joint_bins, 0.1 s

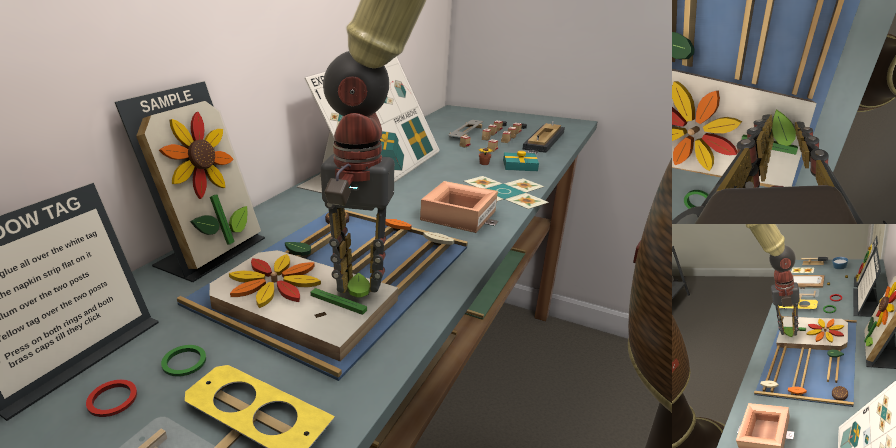R joints -34 34 30 91 0 25 99, 496 312 63, -1 -1 -100, -91 -42 1, 33. Torso joints 327. Camera 68 814 465, 62 -66 -43, -74 -68 -3

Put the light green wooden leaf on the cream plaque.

128 129 128 128 128 127 128 48 128
